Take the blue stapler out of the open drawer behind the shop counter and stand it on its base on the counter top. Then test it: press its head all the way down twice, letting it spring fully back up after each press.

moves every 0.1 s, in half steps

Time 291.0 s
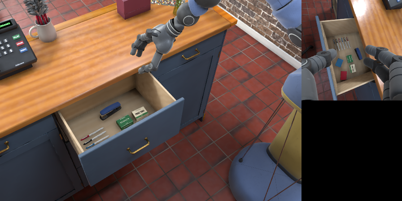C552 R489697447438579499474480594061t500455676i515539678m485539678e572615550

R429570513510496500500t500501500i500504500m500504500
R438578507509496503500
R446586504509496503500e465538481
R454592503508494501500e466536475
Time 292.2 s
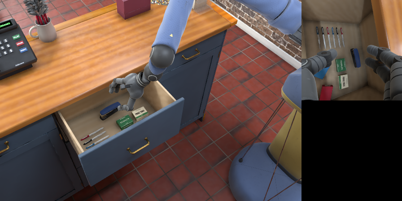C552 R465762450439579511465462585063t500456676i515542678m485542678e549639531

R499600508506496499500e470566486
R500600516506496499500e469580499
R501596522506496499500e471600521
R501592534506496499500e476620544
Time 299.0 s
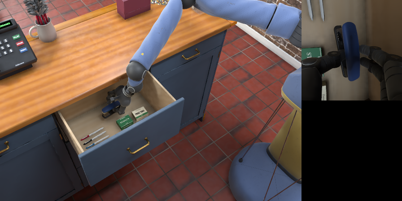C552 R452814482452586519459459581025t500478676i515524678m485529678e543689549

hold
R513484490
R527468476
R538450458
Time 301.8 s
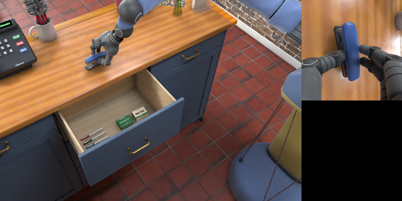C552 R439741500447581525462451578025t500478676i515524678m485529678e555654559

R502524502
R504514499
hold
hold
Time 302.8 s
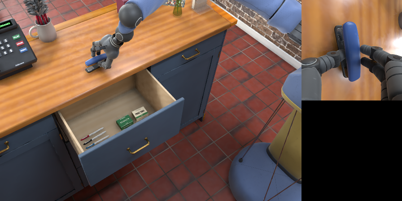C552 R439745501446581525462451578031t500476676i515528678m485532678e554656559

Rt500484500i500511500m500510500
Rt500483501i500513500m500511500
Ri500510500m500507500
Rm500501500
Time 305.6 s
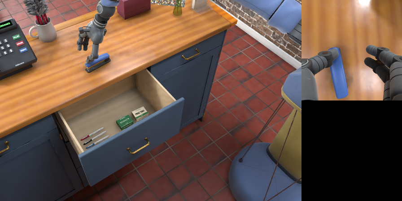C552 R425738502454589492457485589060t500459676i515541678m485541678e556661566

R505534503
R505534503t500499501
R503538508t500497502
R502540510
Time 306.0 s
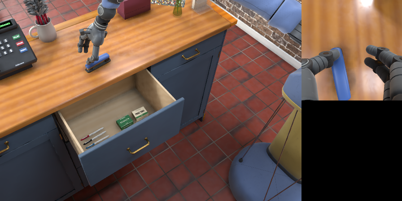C552 R425740501454588490457488589056t500462675i515541678m485541678e556663567

Rt500494503
Rt500493503
Rt500492503
R502538510512500500500t500491504
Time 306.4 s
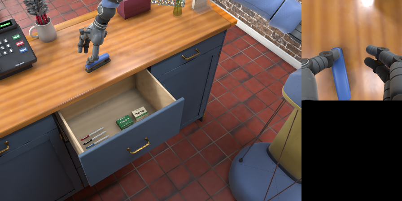C552 R425740501455588488457490590056t500462675i515541678m485541678e556664567

R504530510t500490504e494494487
R504514510t500489504
R503496508
R505480505t500491502
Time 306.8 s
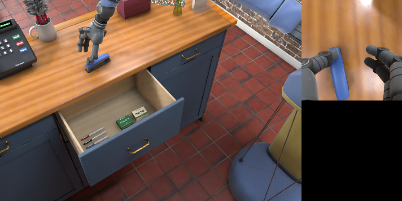C552 R425739502455589490457489590061t500457678i515541678m485541678e556662566

R506464501
R506458497
R506464497
Rt500503499
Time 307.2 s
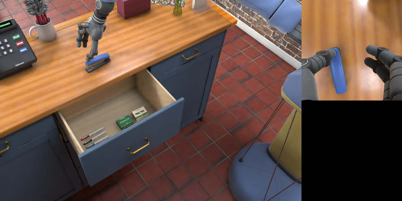C552 R425732502455589492457486589067t500451679i515541678m485541678e557658565

R504490499t500506498
Rt500506498
R504496499
hold
hold
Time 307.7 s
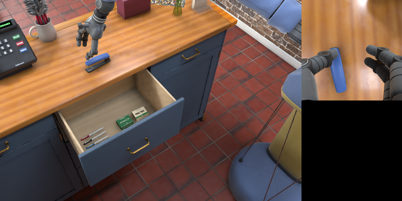C552 R425731502455589493457485589061t500457676i515541678m485541678e557658565

R506496499
hold
hold
hold
R504512497
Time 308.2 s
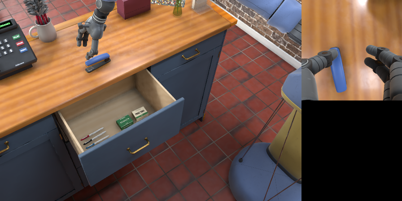C552 R425732502455589493457485589061t500458676i515541678m485541678e557658565

R504528497
R504536499
R504534499
R505536503
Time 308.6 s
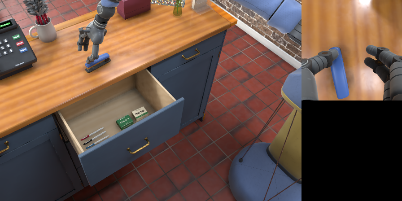C552 R425738501454589492457486589059t500459676i515541678m485541678e556661566

R505538503
R505536505t500499501
R503540508t500497502
R502540510t500495503
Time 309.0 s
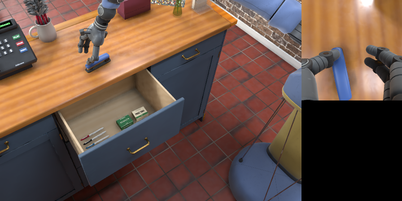C552 R425740501454588489457489590056t500463675i515541678m485541678e556663567

Rt500494503
Rt500493503
Rt500492504
R502536510t500491504
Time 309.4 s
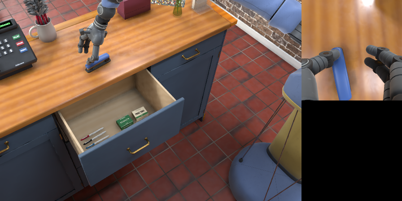C552 R425740501455589488457490590056t500462675i515541678m485541678e556663567

R502522510t500490504
R502508510t500489504e496490488
R503488508e498482488
R505468503t500492502
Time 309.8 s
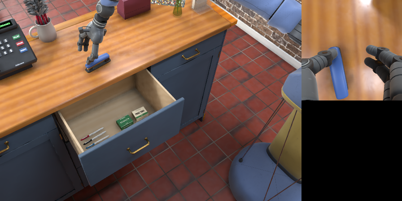C552 R425737503456589490457488589063t500455678i515541678m485541678e556661566

R508448499
R510436496t500497500
R517426495t500502499
R530422497504500501500t500506498
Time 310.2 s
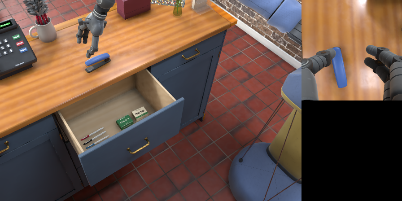C552 R427724502455589492457485589065t500453678i515541678m485541678e558657565

R546424499
R559430499e521480521
R567440500t500502499
R568452498
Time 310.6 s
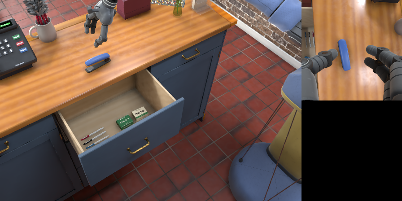C552 R440710502454588493457484589060t500458677i515541678m485541678e563652571

R560464497
R548476499
R528486498
hold
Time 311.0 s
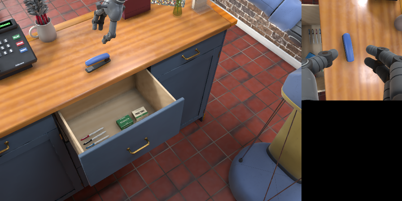C552 R447706502454589493457484589060t500458676i515541678m485541678e566653576

R504496497
hold
hold
hold
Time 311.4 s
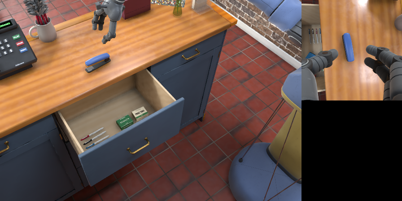C552 R447706502455589493457484589060t500458676i515541678m485541678e566652575

R504496499
hold
hold
hold
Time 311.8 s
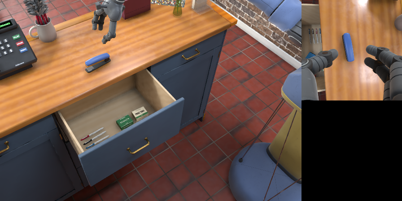C552 R447706502455589493457484589060t500458676i515541678m485541678e566652575

done
